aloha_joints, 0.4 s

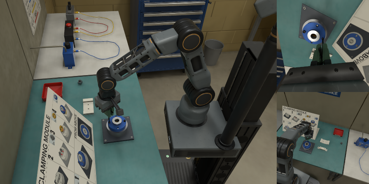R joints -12 15 109 0 56 59, 465 83 133, 0 0 -100, 74 68 -1, 5. Torso joints 505. Base. Camera 390 777 903, -5 -73 -68, -100 3 4
[-0.203, 0.264, 1.908, -0.003, 0.974, 1.033, 0.05, 0.505, 0.000, 0.000, 0.000]

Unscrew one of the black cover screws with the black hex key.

[-0.204, 0.264, 1.913, -0.004, 0.965, 0.068, 0.00, 0.505, 0.000, 0.000, 0.000]
